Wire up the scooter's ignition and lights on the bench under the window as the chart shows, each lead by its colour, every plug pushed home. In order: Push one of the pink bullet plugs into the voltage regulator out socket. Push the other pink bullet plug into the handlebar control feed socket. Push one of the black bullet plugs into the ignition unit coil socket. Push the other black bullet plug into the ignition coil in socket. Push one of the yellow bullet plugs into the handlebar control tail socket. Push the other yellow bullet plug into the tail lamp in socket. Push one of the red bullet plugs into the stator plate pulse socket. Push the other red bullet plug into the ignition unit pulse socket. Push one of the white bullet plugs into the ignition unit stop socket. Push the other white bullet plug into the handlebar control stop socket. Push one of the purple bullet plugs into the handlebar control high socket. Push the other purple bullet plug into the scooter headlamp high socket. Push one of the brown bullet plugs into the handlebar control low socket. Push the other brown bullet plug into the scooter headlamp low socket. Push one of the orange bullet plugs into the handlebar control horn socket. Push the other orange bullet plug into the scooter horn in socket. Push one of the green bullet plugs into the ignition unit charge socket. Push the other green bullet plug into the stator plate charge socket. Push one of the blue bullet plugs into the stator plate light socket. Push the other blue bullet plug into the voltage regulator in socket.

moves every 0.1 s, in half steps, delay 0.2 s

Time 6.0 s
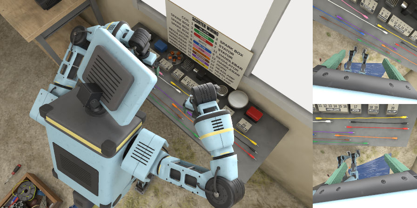C565 R525727337500600500586500449110e536689263 L469731402501600500586499449110e400698430

hold
R500494500 L500494500
R499480498e504490500 L499480498e507500502
R499464498502500499500e506476500 L499462498502500499500e511492500
R500452500e502460499 L499450498e509476495
R499444498e496452500 L499444498e507468491
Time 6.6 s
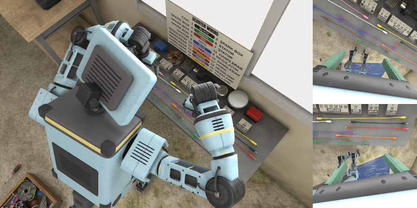C565 R524722337500600501586500450110e537687263 L469726402501600501586499449110e401697430

R499448498e496452500 L500450500e503468492
R500458500e497454497 L500458500e502466493
R501464502e497454497 L500462500e499466492
R500462500e497452497 L500462500e499466492
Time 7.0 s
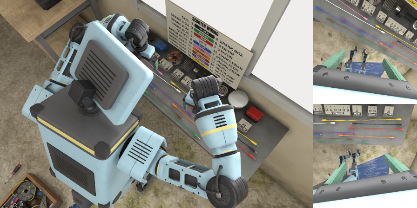C565 R524711336500600501586500450110e536676262 L469715402501600501586499449110e402690428

R500466500e497450497 L500468500e496468491
R501480502e499458498 L501482502e497478493
R501496504498500501500e501480502 L501500504498500501500
hold
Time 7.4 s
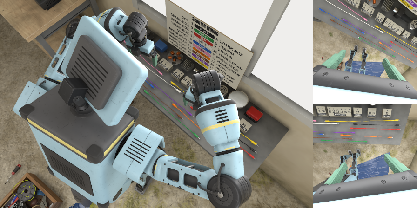C565 R524704337500600501586500450110e535666262 L469708402502600501586499449110e401683426

hold
R500494500
R499498498
hold
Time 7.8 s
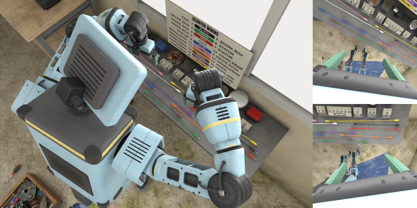C565 R525705337500600500586500450110e536666262 L469709403501600500586499449110e401684427

B501503498
B501508496
B502513493
B503517490
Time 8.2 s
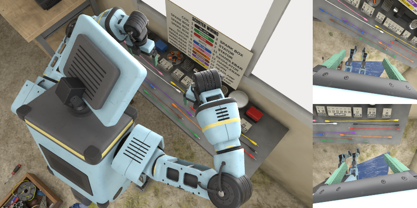C565 R524705337500600500586500449110e534666263 L469709403501600500586499448110e401684427

B504521488
B505525486
B506528484
B506531482
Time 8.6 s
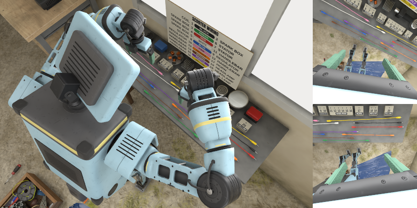C565 R519705339500600500585500447110e528666264 L466709406501600500584499446110e399684431

B506534481
B507536480
B507537479
B507537478
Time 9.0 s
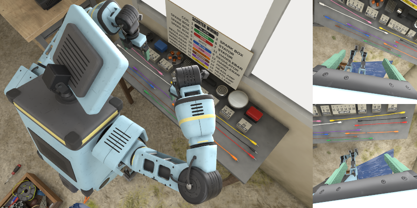C565 R508705342500600500581500441110e512666267 L459709413501600500581499441110e394684444

B507538478
B508537479
B507536480
B507534481
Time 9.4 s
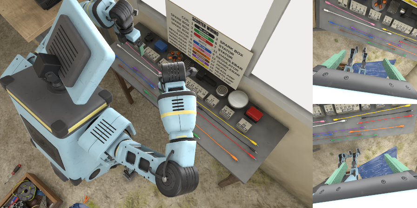C565 R497705347500600500577500436110e496666272 L453709421501600500577499436110e390684455

B506532482
B506529483
B505526485
B504522487
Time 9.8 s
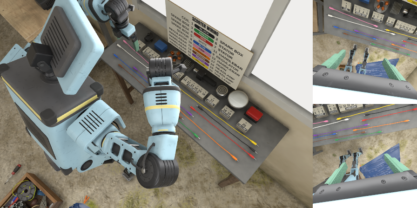C565 R489705352500600500573500432110e483666277 L449709428501600500573499432110e388684466

B503518490
B502514492
B502509495
B501504498
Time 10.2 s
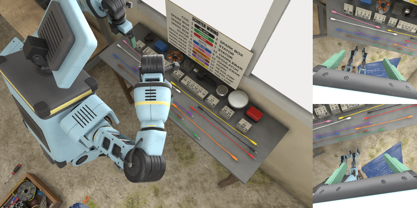C565 R484705355500600500571500430110e477666279 L446709432501600500571499429110e387684471

hold
hold
hold
hold
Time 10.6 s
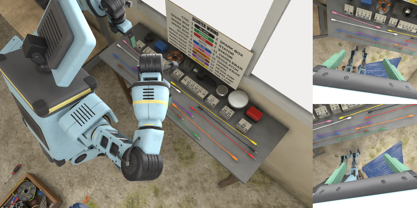C565 R483705355500600500571500430110e475666280 L446709433501600500570499429110e386684473

hold
hold
hold
hold
L499500498
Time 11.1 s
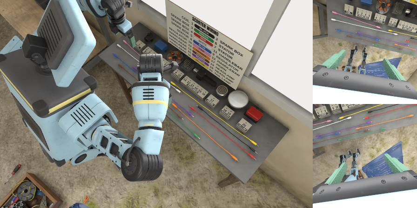C565 R483705355500600500571500430110e475666280 L446709432501600500570499429110e386684473

L502502495497500499500
L505504490495500498500
L505504485492500497500e497502503
L505506481489500498500e495500504
L506506476486500497500e497500503
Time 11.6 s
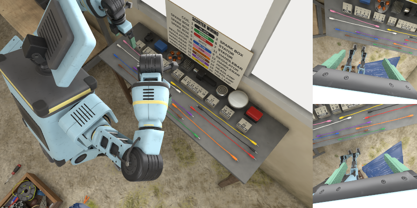C565 R483705355500600500571500430110e475666280 L447710430503600496570496429110e386684473

L508506471485500495500e497502503
L510506466483500494500e497502503
L511506461479498495500e499504503
L512506459474496495500e498506505
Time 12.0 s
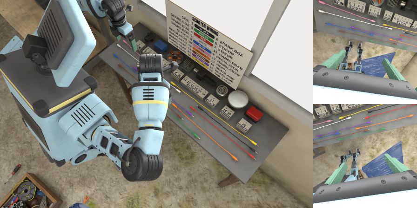C565 R483705355500600500571500430110e475666280 L448711424505599485570486430110e386684473

L512502454473496496500e494506507
L513500450470496494500e494504507
L513496446468494495500e494506507
L513494446466492496500e498508505
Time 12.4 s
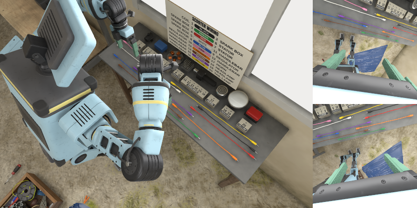C565 R483705355500600500571500430110e475666280 L451711414509594466571470436110e385685474

L514488443464492495500e496506506
L515484445460490496500e493510509
L515478445458486497500e493508509
L518474446457484500500e491510510
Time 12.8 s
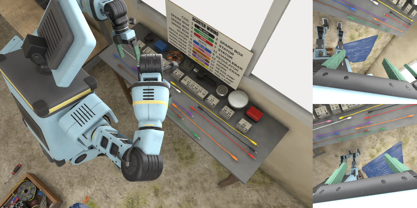C565 R483705355500600500571500430110e475666280 L453710404513583446573455449110e385686475

L521468449455482500500e496508506
L524464456453480501500e491508510
L527462464452476504500e493510509
L532458472451474506500e493512509
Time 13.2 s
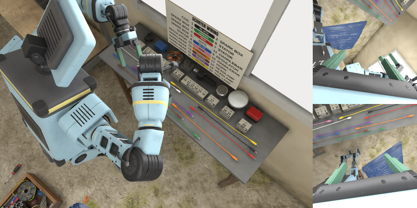C565 R483705355500600500571500430110e475666280 L457702391523559422579442479110e383688477

L535456480451472506500e491510510
L539458491450468509500e493512509
L545458504450466511500e491510510
L549460515449464511500e491512510
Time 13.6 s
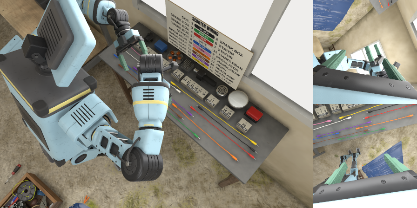C565 R483705355500600500571500430110e475666280 L465693387537530412583447517110e382690479

L551470527450462515500e493512509
L555478541451458517500e494508507
L555488554453456518500
L555498564454454520500
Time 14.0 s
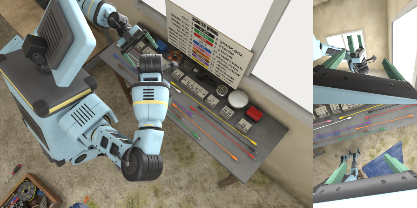C565 R483705355500600500571500430110e475666280 L476686392560504420577470556110e380692481

L552514574455452522500
L548524584457450523500e492510507
L540538592460448524500e492512507
L531552597463448527500e492510507
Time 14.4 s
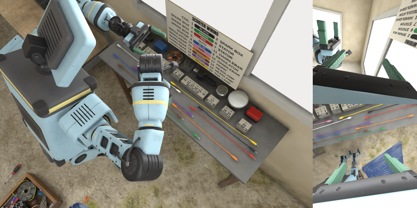C565 R483705355500600500571500430110e475666280 L486688405581493442558501581110e379694482

L522566601466448528500
L511576605469446529500
L497584602473444530500
L483588601476444531500
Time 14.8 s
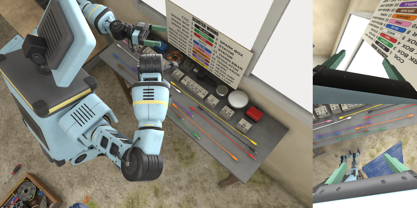C565 R483705355500600500571500430110e475666280 L493702429598504483515537592110e376697484

L469594598478446532500
L457598594483446533500
L444596588485446534500
L430600590479446534500e488500507
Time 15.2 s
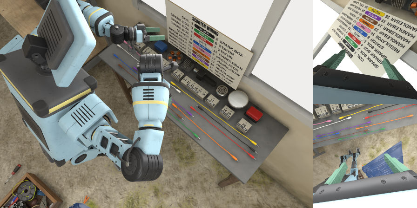C565 R483705355500600500571500430110e475666280 L487722450594527520468549581110e374699486

L414600593471444535500e480484510
L401596592468440534500e476480511
L390588586472438532500e476482511
L386574576477438528500e478478509
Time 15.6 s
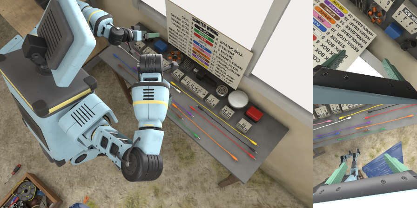C565 R483705355500600500571500430110e475666280 L472741467573552544432549555110e371698487

L382564565479440528500e476480509
L381552557482442526500e476484509
L381546546487444527500e478488509
L384532539490446525500e481484505
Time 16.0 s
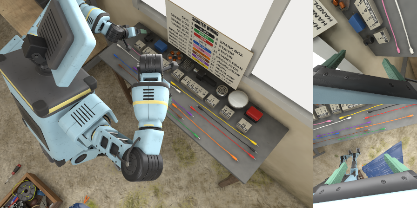C565 R483705355500600500571500430110e475666280 L445759485531575558406535505110e364694491

L391524527492450523500e481486505
L397518521495452521500e482488505
L405512515497456520500e484490504
L414504512497462520500e484490504
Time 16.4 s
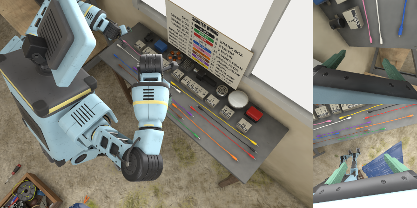C565 R483705355500600500571500430110e475666280 L423764491499581559406519472110e360692492

L421504507498466518500e486490503
L431500503499468515500e488492502
L441496502499472515500e490492502
L451496500501476513500e492492501
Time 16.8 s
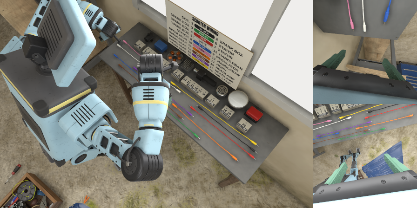C565 R483705355500600500571500430110e475666280 L403766494469579553417505445110e356689493

L464498501500480506500e490494502
L473500502499484503500e490494502
L481500501498488501500
L489500500500492500500
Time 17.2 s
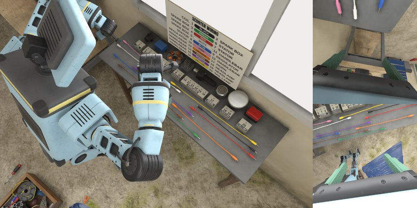C565 R483705355500600500571500430110e475666280 L395765494458577548425501433110e354688493

L496498500
hold
hold
hold
hold
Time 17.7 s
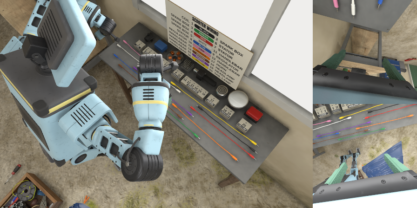C565 R483705355500600500571500430110e475666280 L393765494455577546429500430110e353688494

R497502503503502503500
R492506507507506508500
R487508511512510515500e501512491
R484510515514514520500e499514487
R479510519518516523500e501520487
R475508525522520528500e504530483
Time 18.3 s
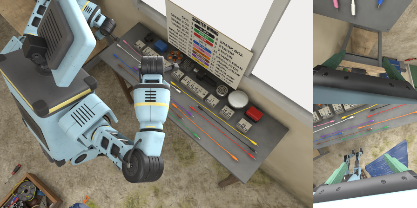C565 R481706357493599507567510426110e475668278 L393765494455577546429500430110e353688494

R473506530524524534500e506536483
R471500535527528541500e506540483
R469494542527530547500e508546482
R469484546529534553500e507548484
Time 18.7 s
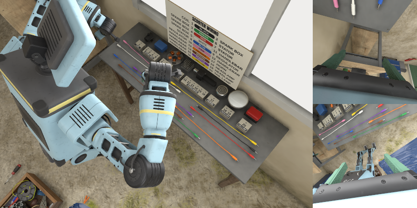C565 R476708363473593525549536420110e476676275 L393765494455577546429500430110e353688494

R473476551528536562500e509556484
R478464554529538568500e511560489
R487456554525538574500e512562491
R498448556522538584500e513568495
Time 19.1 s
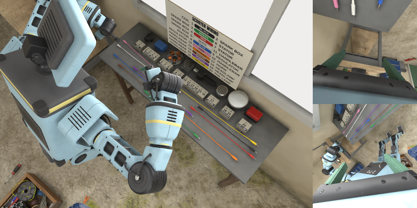C565 R470704372451572550513562423110e477683272 L393765494455577546429500430110e353688494

R511442556518538592500e514572503
R526440556514536597500e516576509
R541444555510530603500e520576518
R557456557504526610500e520576524
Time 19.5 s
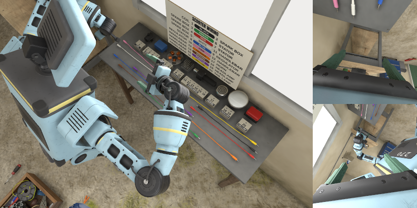C565 R470691385439520577445558441110e481701272 L393765494455577546429500430110e353688494

R567468562499522614500e521572533
R573488566495518614500e520568540
R575510572488514612500e520560546
R572532579483510610500e522554551
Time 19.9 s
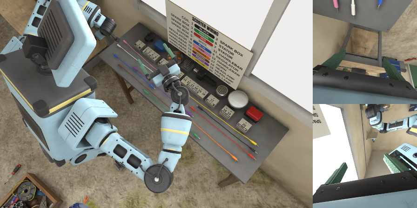C565 R482683397457474587411495455110e486717279 L393765494455577546429500430110e353688494

R564552587477506606500e522548558
R548568591472504599500e522540562
R532580593466504590500
R515598595460504584500
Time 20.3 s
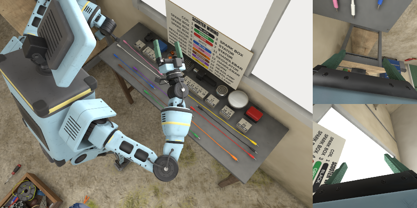C565 R497690415489465593442426465110e491727291 L393765494455577546429500430110e353687494

R498602589454504576500
R481610583451502568500
R464612572447502561500
R452614559444504554500e517488573
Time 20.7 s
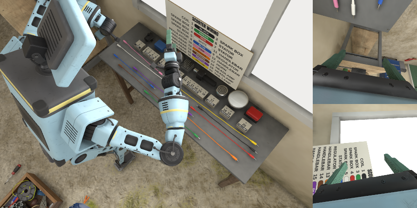C565 R499711435504494600497400494110e495730306 L393765494455577546429500430110e353688494

R444612543441504547500e517478571
R437608526439504541500e514472570
R437602509438506533500e512468568
R442594495437508525500e509464567
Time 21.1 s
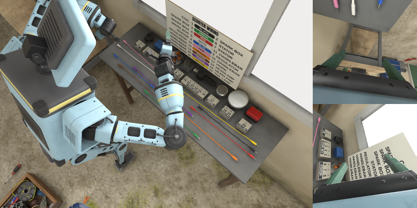C565 R490732446501531595532410529110e498728318 L393765494455577546429500430110e353688494

R446586478436508518500e506462564
R455576466439510513500e502460559
R466566455440512506500e498458556
R473554448442512501500e497458553
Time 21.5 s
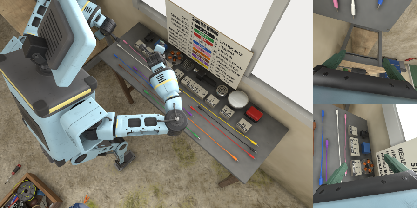C565 R477753445496570571550440562110e500721332 L393765494455577546429500430110e353688494

R482542443445512496500e495458549
R492530441450514492500e494458545
R499520442453514490500e492460540
R504512443457514489500e491462533
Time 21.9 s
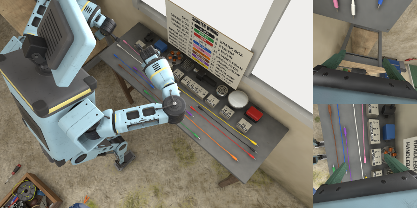C565 R471767433501595531559474577110e499710345 L393765494455577546429500430110e353688494

R508504448463512487500e491464531
R509500451466512485500e491468527
R509494458471510486500e492472523
R511490461474508489500e491474521
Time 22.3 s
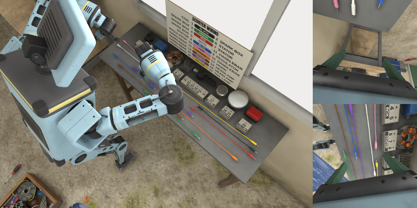C565 R472769422510599504564490576110e498704350 L393765494455577546429500430110e353688494

R509492469479508491500e493480516
R508492477484508491500e494484513
R506494483489504494500e494486511
R505496490494502496500e496490506
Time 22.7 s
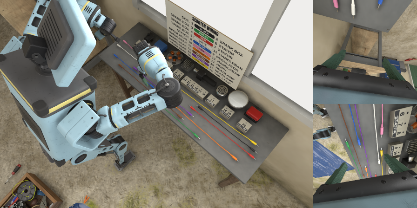C565 R474767413519597483570499572110e496698355 L393765494455577546429500430110e353688494

Re499498503
hold
R500498500500500500500
hold
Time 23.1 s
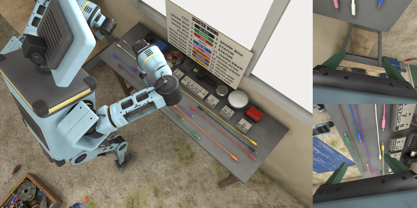C565 R475767411521595479571500570110e496697355 L393765494455577546429500430110e353688494

R500500500500500500460 L500500500500498500460
R499502503500500500460 L503502501500498500460
R500504506500500500460 L507504502500500500460
R504510520500500500460 L522516507500502500460
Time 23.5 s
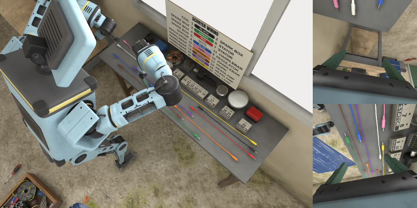C565 R475766411521595479571500570099e496696356 L393765494455577545429500429103e353688494

R508516538500500500460 L543528511501500502462
R510522554500500500465 L562540517
R512526564 L573546521500500500500e567536478
R513528568 L577548522e568534471
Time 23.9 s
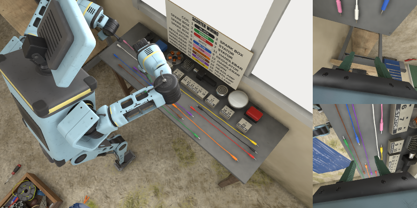C565 R476769417521595478571500570041e493699362 L399769496454576546429500429046e361692492

R512526568 L579548521
R511524562 L572546519
R510524554 L562542517
R506516538503500501500 L546526512
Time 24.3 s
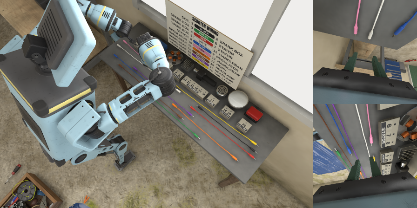C565 R479774432521595478571500570028e487704373 L416780500454576545430499429044e376702485

R504508520 L524514506
R503502507 L510506503
hold
hold
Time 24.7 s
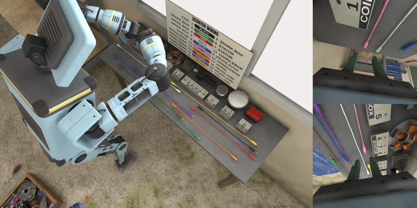C565 R480777439520596479571500570028e484706377 L424785502454576545429499429044e381706481

hold
R500500500
hold
L500500500500500500474
L498502501500502500500
L499506503500504500500
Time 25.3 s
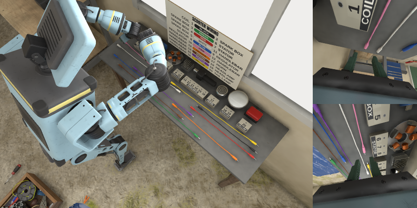C565 R480777439520596479571500570028e484706377 L424785502454577545429499429043e381706481

L497508503500504500500
L497510503500504500500
L497510503502504499500
L497510503502506499500
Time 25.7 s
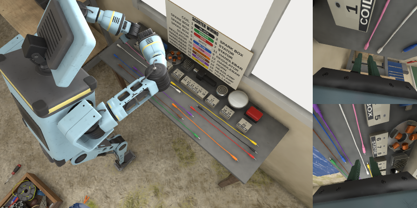C565 R480777439520596479571500570028e484706377 L424786502455577546428499431018e380707482

L497510503500506500500
L497510503
L499510503500502500500
L500510500
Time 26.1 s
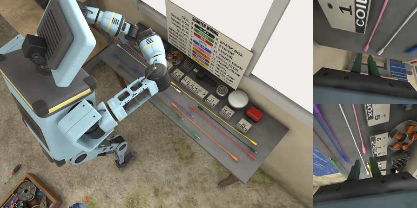C565 R480777439520596479571500570028e484706377 L423788503457576548425500434018e380707482

L500510500
L500510500
L500510500
L500510500
